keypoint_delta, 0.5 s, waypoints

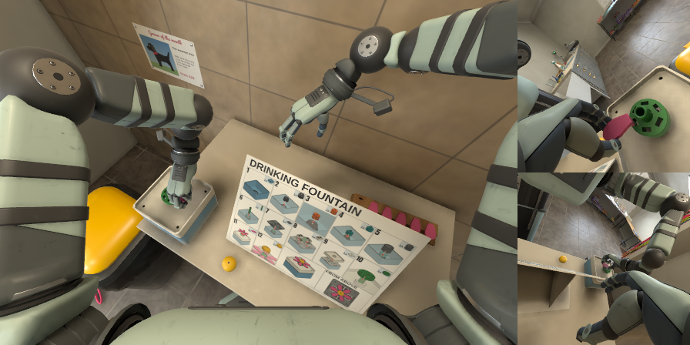R 102 383 341, 0 100 1, -96 0 -28, 69, tips 12 -1 104, 20 80 105, 6 80 105, -8 34 55. L -198 540 268, 1 100 -3, 24 3 97, 24, tips 12 -20 104, 20 -57 105, 6 -55 105, -9 -36 47. Base. Head 0 57. Camera 700, 0 84 54, 100 0 0

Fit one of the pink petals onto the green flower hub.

R500500500505500502497500499t500500500i500500500m500500500r500500500 L496502504499500480504500509t501490498i499507498m500503499r500500500 B500500500 E499500
